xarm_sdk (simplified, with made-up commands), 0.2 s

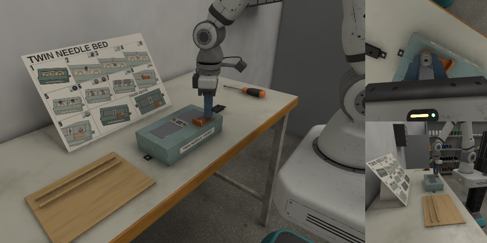R 424 89 885, 0 0 -100, -49 87 0, 24. Base. Camera 38 640 1229, 58 -65 -49, -76 -65 -4
arm.set_servo_cartesian([423.5, 88.7, 885.4, -180.0, -0.1, -150.6])
arm.set_gripper_position(182)
base.move(0.0, 0.0, 0.0)

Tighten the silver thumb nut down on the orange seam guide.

arm.set_servo_cartesian([423.6, 88.8, 885.3, -180.0, -0.1, -153.2])
arm.set_gripper_position(298)
